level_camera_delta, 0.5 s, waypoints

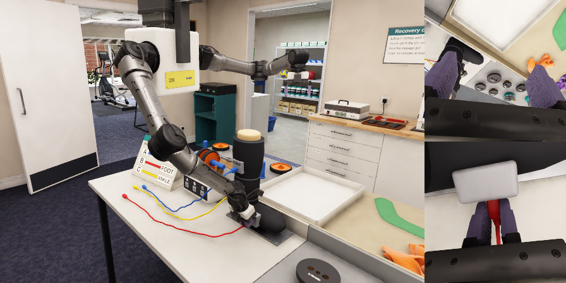R 143 655 979, 32 91 28, 66 0 -75, 16. L 414 182 1347, 4 100 -9, 94 -7 -32, 94. Base. Camera 1517, 0 30 95, 100 0 0

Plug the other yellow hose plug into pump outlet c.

R494488496500499500516 L500500500 B500500500
